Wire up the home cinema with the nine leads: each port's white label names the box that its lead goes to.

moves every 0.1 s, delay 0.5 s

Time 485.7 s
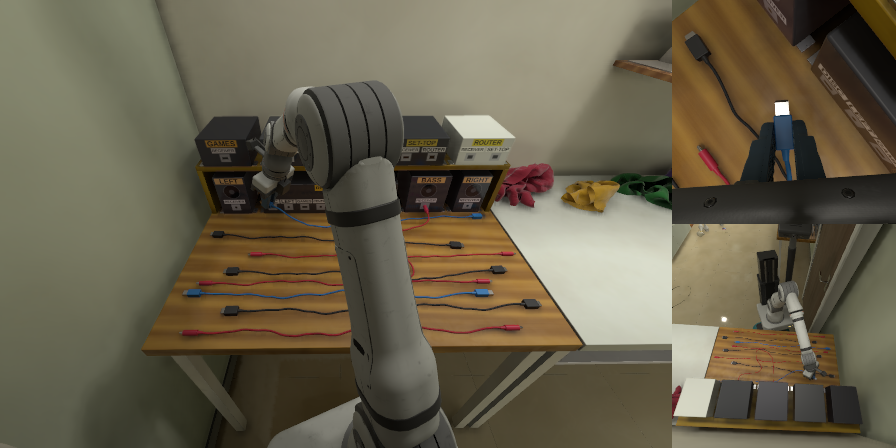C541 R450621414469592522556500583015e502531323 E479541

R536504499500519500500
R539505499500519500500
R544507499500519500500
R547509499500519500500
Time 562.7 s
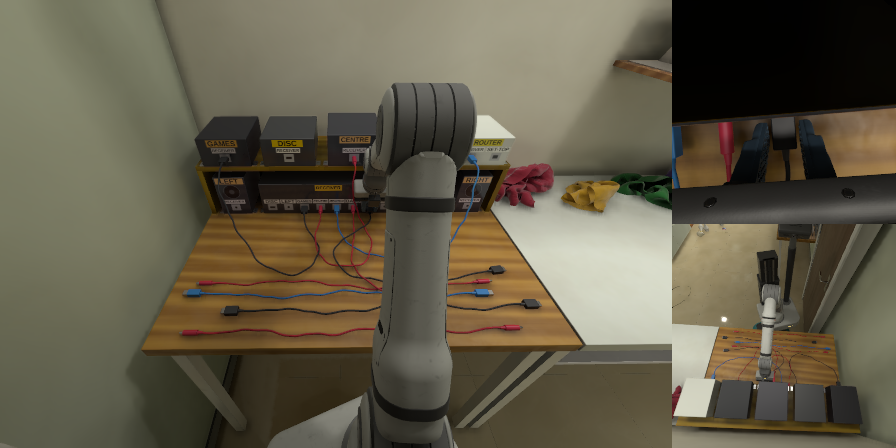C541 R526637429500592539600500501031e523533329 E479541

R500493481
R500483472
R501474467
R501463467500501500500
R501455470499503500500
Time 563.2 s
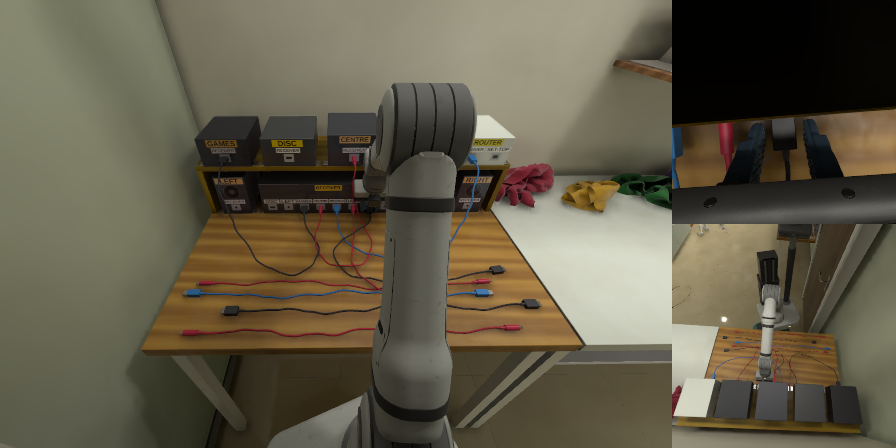C541 R526637429500592539600500501033e523533329 E479541

R501452473499508500500
R502454472500513500500
R506460473500516500500
R512468474499518500500
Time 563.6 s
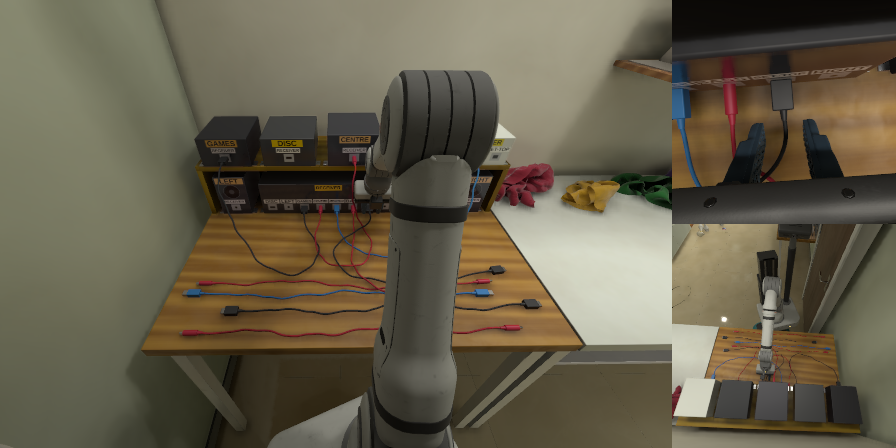C541 R526631418500592539600500501033e523527318 E479541

R520478478499519500500
R527487480500519500500
R535496482500519500500
R539503483499519500500
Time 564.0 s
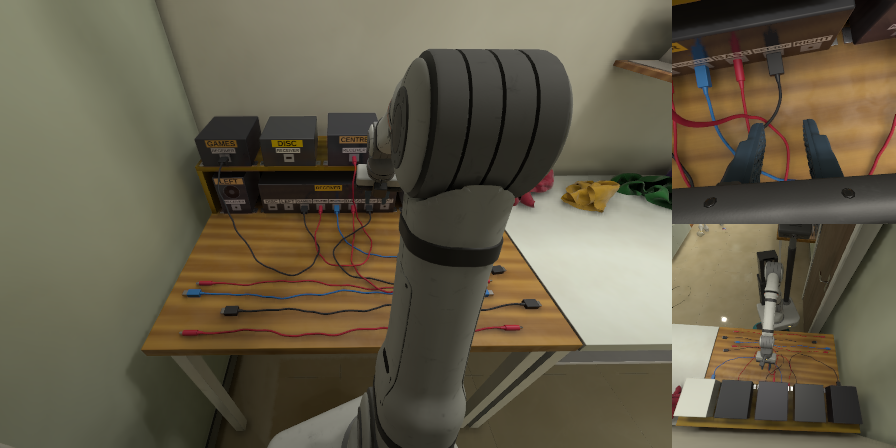C541 R526612406504592539599500490033e522520298 E479541

R542505485500519500500
R543506485500519500500
R543506484500519500500
R542507484499519499500
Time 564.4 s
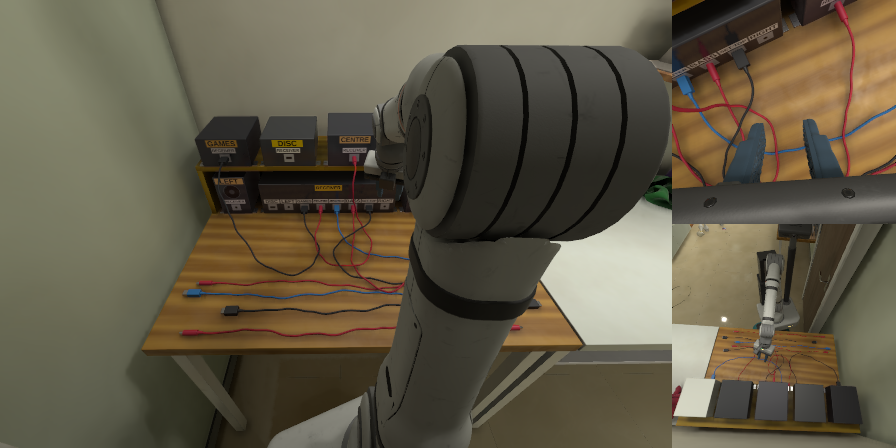C541 R534601396514592536593501463033e522518287 E479541

R542506484500519499500
R542506484500519499500
R542506483500519500500
R542506484500519500500
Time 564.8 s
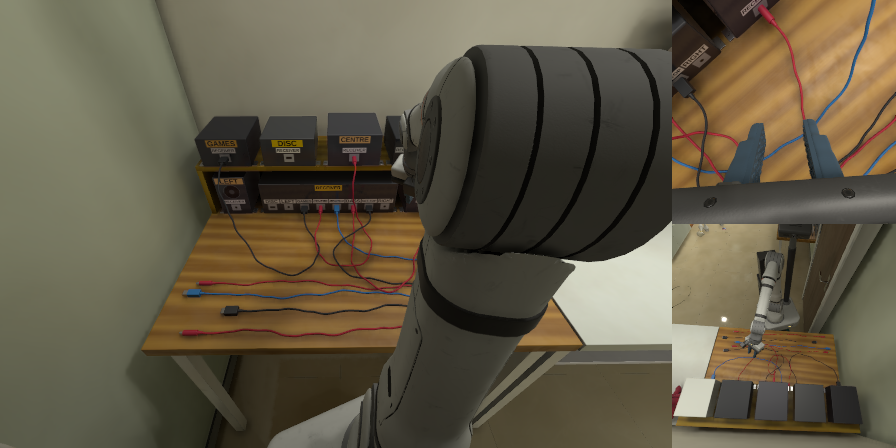C541 R552603389522592531579501439033e523518285 E479541

R542506484500519500500
R542508484499519499500
R541515484499519499500
R538524485500517500500
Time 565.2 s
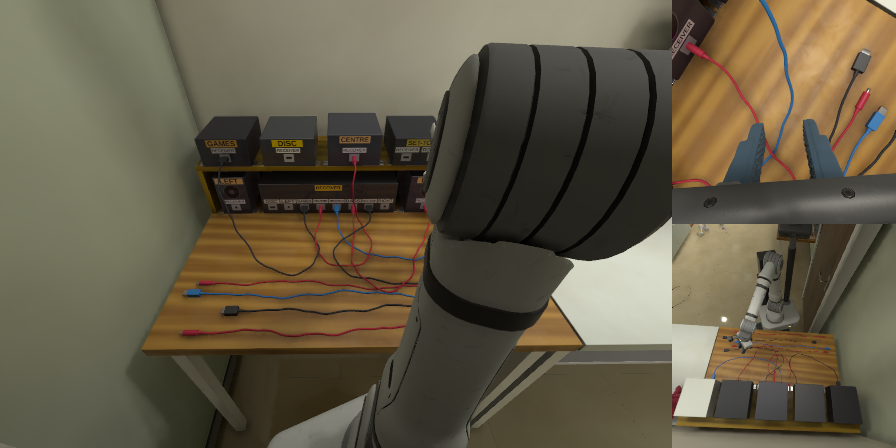C541 R570606382530592523559501419033e525518286 E479541

R528536489500512500500
R516543493500508499500
R506538497
R501526499
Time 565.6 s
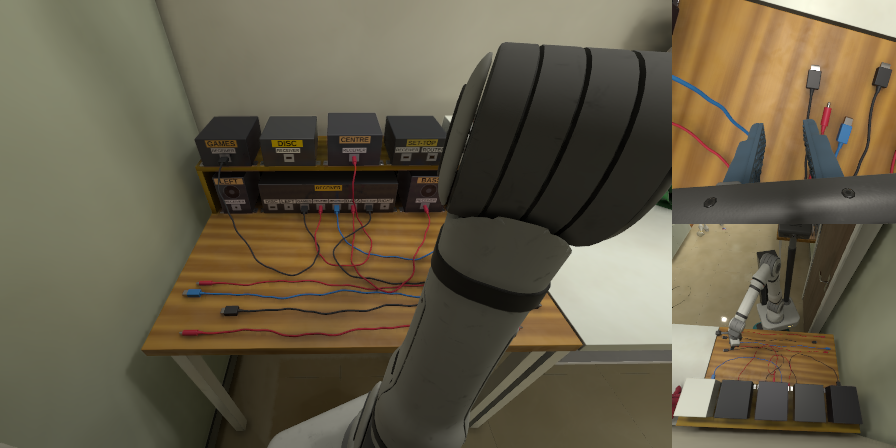C541 R588609375535593514534501406033e529519291 E479541

R500513500
hold
hold
hold
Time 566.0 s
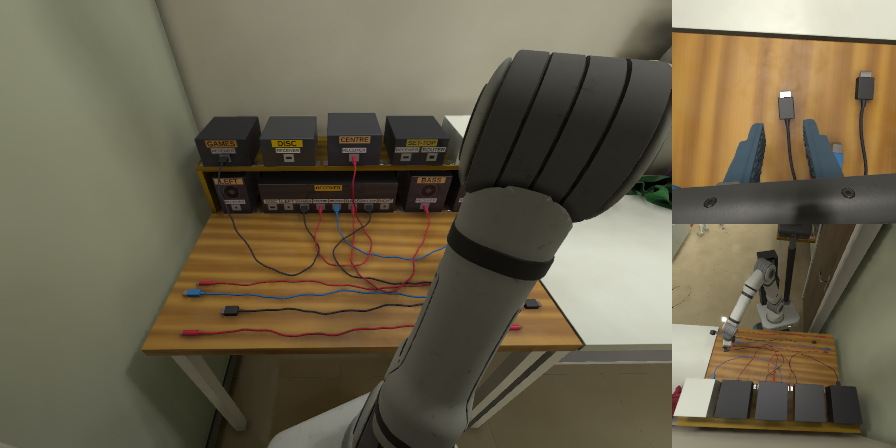C541 R600623370537593507515501401033e536521299 E479541

hold
R505508501
R509516501
R510522502500499500500
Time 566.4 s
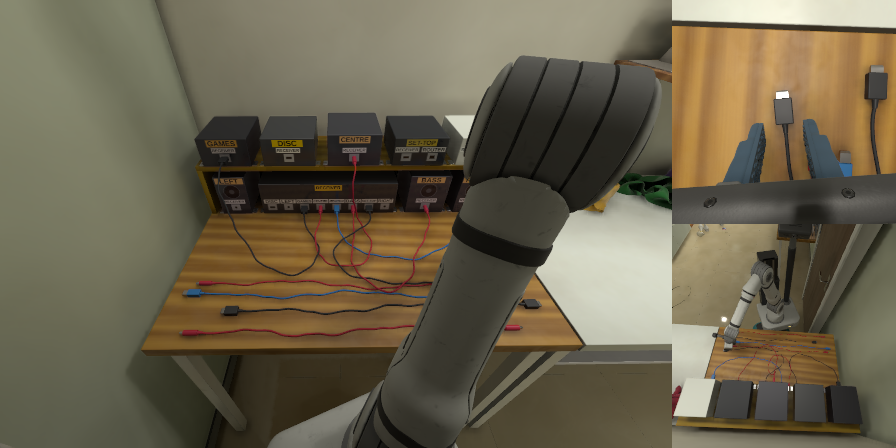C541 R601630370538592506514501401033e538523302 E479541

R508523501
R505521501
R502517500
R500509500
hold
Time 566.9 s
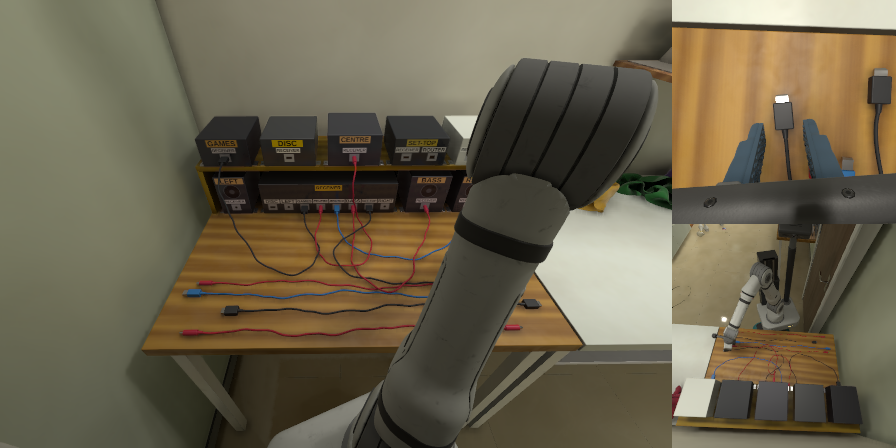C541 R603633370538592506514501401033e540524304 E479541

R500500500
R500500500500500500467
hold
hold
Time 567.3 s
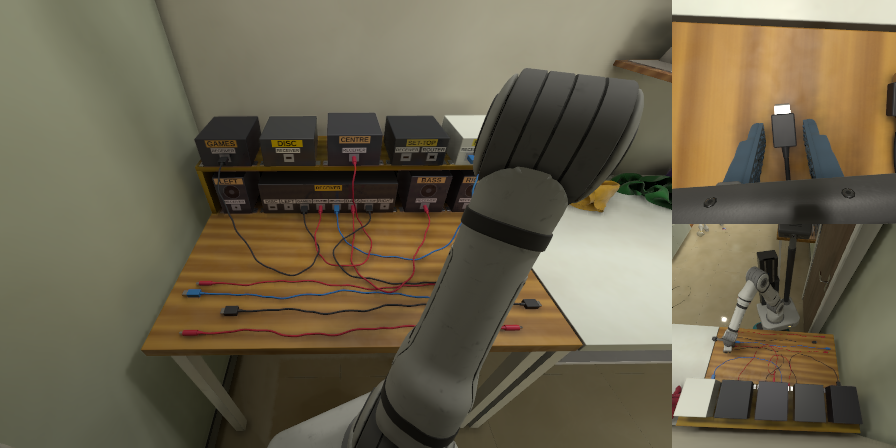C541 R605642371538592507515501401033e544526310 E479541

hold
hold
hold
R498491501500497500500
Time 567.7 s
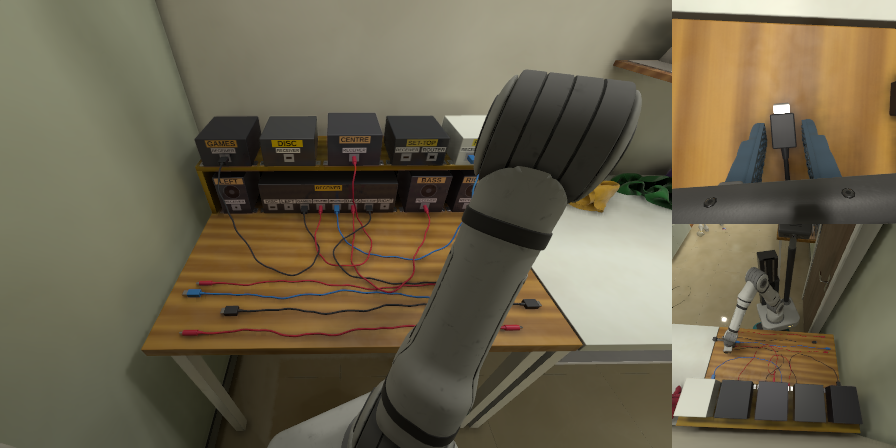C541 R605643371538592507515501401026e545527310 E479541

R496480502500493500500
R493467504500489500500
R491459506500485500500
R488457507500483500500
R487460506500482500500
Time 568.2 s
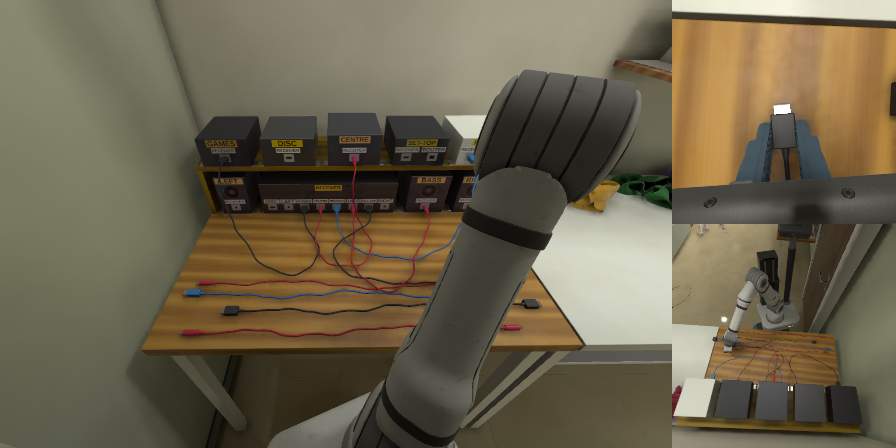C541 R605643371538592507515501401020e545527310 E479541

R485464506500482500500
R484468506500481500500
R483470507500481500500
R483470507500481500500
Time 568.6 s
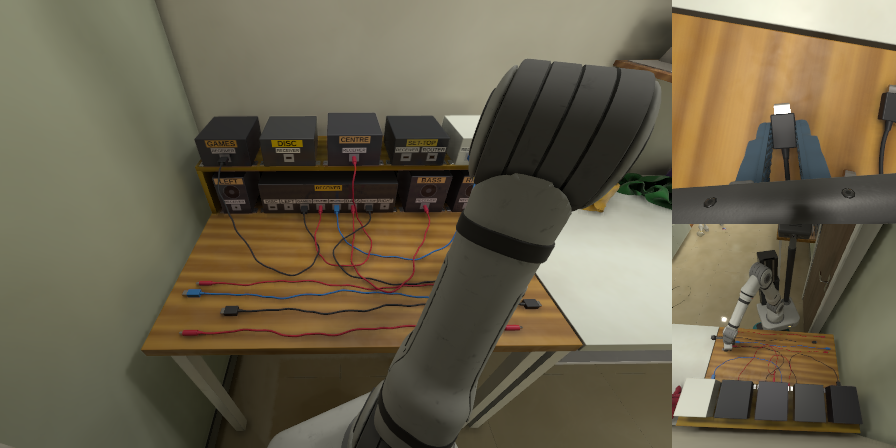C541 R602631372537592512530501405020e539523302 E479541

R482470507500481500500
R481472507500481500500
R480474510500481500500
R477476514500481500500
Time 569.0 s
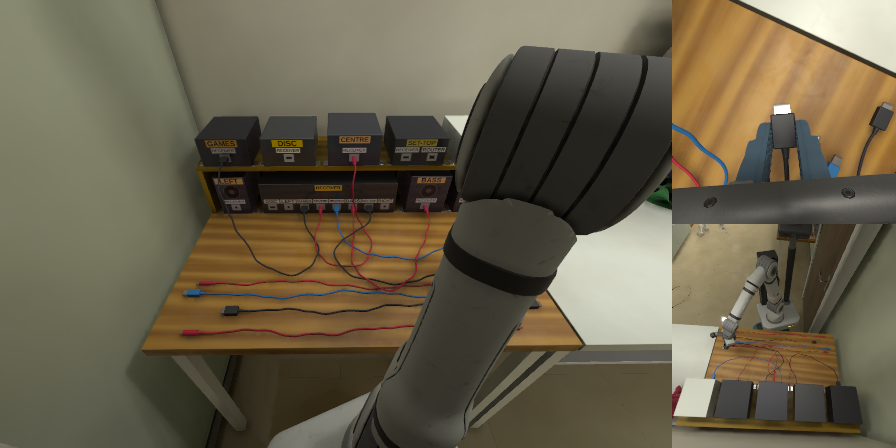C541 R596615375532592522555501416020e532520292 E479541

R473479517500481501500
R470481521500481501500
R466484526500481500500
R462489531500482500500
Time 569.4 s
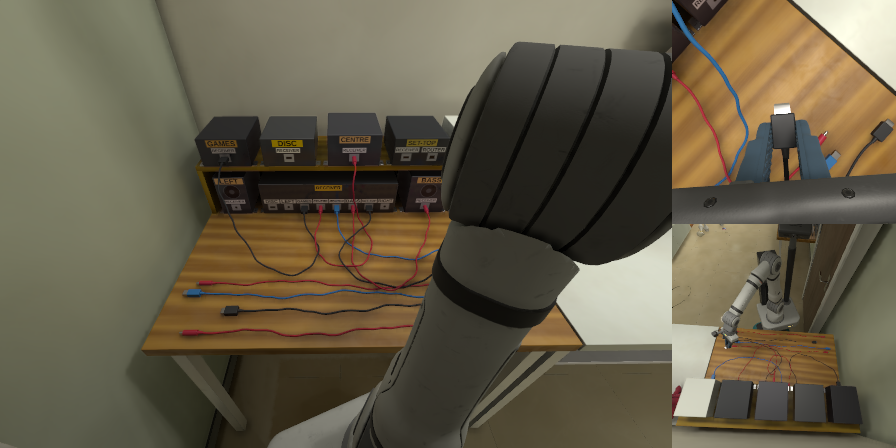C541 R588602378526592530576500435020e528518286 E479541

R460493535500482500500
R459496537500483501500
R462499539501485501500
R468503540501487500500
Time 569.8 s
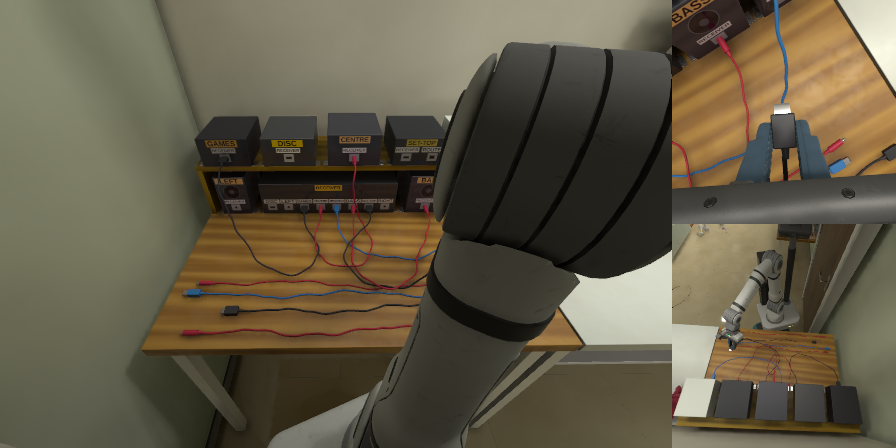C541 R577593385516592535591500458020e526518284 E479541

R477507540500490500500
R486509539500493500500
R494509532501496501500
R498507523
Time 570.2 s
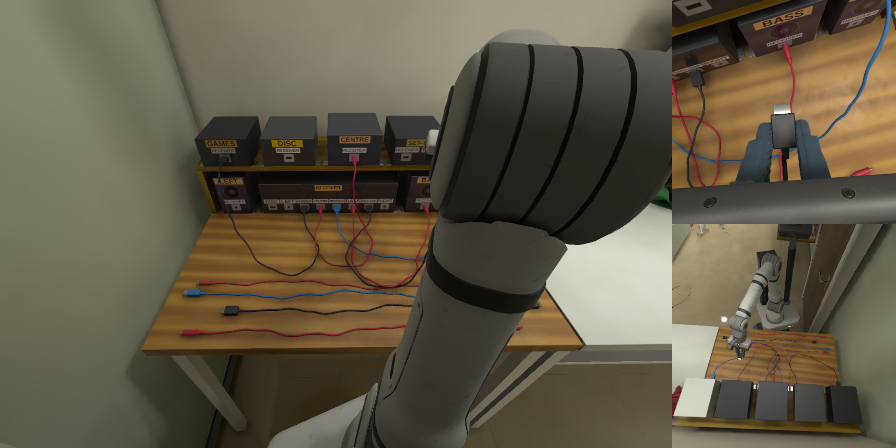C541 R560589399507592538599500484020e527519291 E479541

R500504512
hold
hold
hold
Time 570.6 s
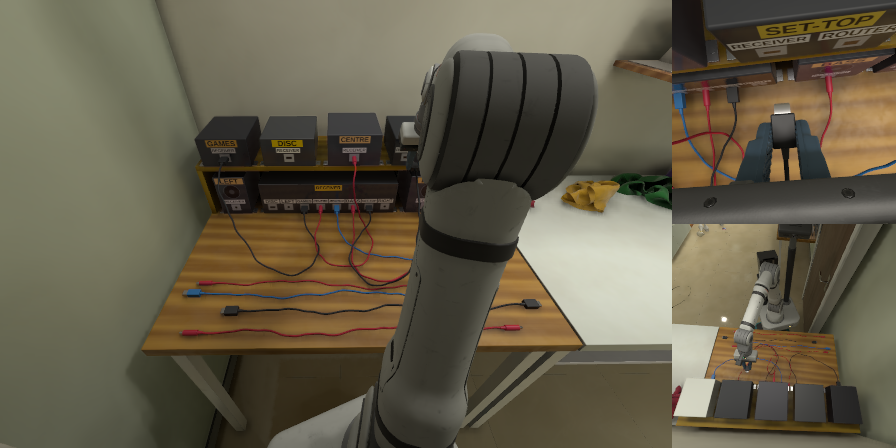C541 R550591416501592538600499499020e528522304 E479541

R500500504
R500500508
R500501509
R500500508
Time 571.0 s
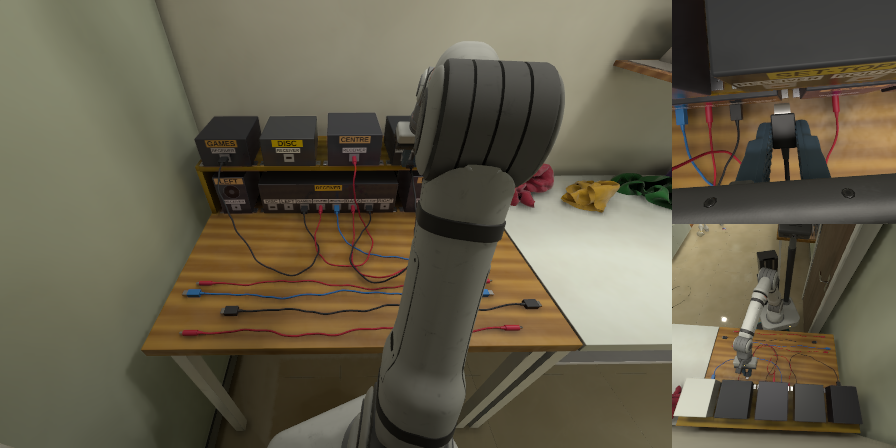C541 R549594422500592539600500501020e529524310 E479541

R500499507
R500500506
R500500507
R500500508
